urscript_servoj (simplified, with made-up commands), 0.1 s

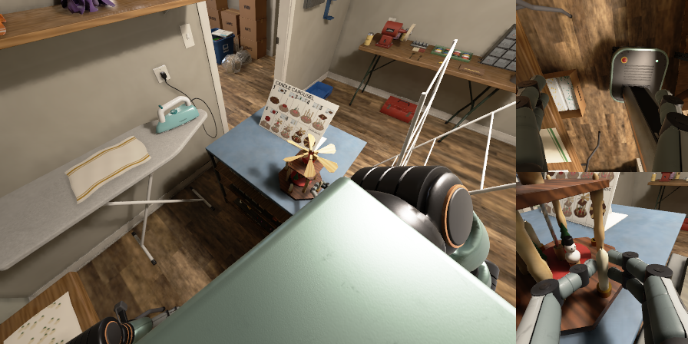R joints -48 28 94 -87 -47 -134, 259 -539 883, 72 -63 -27, -66 -75 1, 10, tips 0 -13 146, 12 13 147, -12 14 146. L joints -35 5 138 2 -102 92, 225 256 925, 1 4 -100, -3 -100 -4, 126, tips 0 75 145, 12 -74 147, -12 -74 147. Torso joints 847. Base. Camera 107 -45 1598, 45 -35 -82, -61 -79 0
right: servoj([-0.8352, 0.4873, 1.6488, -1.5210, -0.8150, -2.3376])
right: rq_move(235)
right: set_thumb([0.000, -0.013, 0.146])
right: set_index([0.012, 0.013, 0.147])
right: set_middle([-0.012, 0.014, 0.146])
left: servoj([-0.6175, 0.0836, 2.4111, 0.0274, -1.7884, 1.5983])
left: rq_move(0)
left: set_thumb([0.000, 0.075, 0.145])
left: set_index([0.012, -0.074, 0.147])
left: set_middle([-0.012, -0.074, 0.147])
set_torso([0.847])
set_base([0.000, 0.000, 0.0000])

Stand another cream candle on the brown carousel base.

right: servoj([-0.8343, 0.4887, 1.6469, -1.5212, -0.8144, -2.3359])
right: rq_move(255)
right: set_thumb([0.000, -0.008, 0.144])
right: set_index([0.012, 0.009, 0.146])
right: set_middle([-0.012, 0.010, 0.145])
set_base([0.000, 0.000, 0.0004])
